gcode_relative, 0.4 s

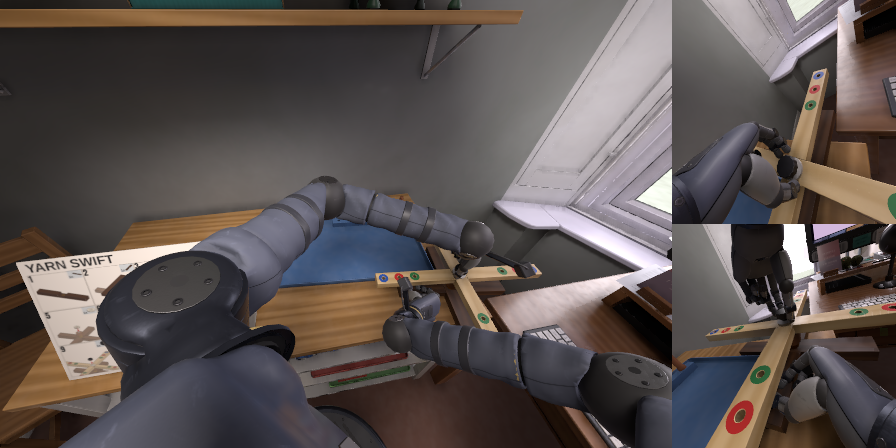R 522 147 34, 55 58 -60, 74 -68 1, 1, tips 19 34 124, 17 56 124, 6 44 73, -10 41 65, -21 39 58. L 616 78 113, 0 0 -100, -100 -6 0, 40, tips 15 -19 124, 24 -74 125, 7 -74 125, -10 -41 66, -22 -39 60. Base. Head 46 44. Camera 104 59 639, 50 52 -69, 72 -69 0

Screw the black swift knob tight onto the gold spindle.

T1 G91 G1 X0.0 Y0.0 Z0.0 A0.0 B0.0 C0.0 S5.6
T2 G91 G1 X0.4 Y0.3 Z-0.1 A0.1 B0.0 C46.2 S40.4
